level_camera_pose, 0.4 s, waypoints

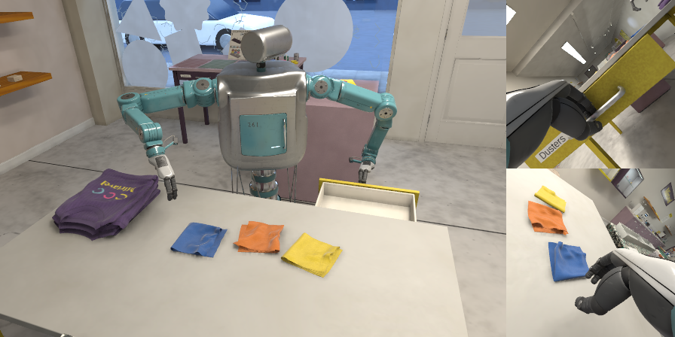R -320 682 1090, 0 100 0, 44 0 -90, 40, tips 15 19 124, 22 74 125, 4 74 125. L 460 896 1415, -20 80 -57, 26 60 75, 11, tips 16 -33 124, 20 -60 125, 6 -59 124. Base. Camera 1618, -2 48 88, 100 4 0
R420670522500600500544500410040t500500500i500500500m500500500 L615724604480580443526560575011t500500500i500500500m500500500 B500500500

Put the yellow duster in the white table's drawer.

Rm500498500 L615721605480579442526562574028t500509500i500491500m499490501
